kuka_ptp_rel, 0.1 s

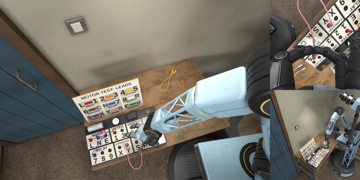R joints -52 27 14 132 5 13 9, 245 474 208, -5 19 -98, 65 76 11, 0, tips 0 -15 159, 30 101 174, 0 5 162, -30 95 177. Torso joints 522. Camera 108 483 1172, 42 0 -91, -14 -99 -6

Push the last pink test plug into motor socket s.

PTP_REL {A1 3.45, A2 0.79, A3 3.26, A4 0.05, A5 1.79, A6 -0.67, A7 -2.29}
SET_index({index_x 0.0, index_y -2.4, index_z 0.9})
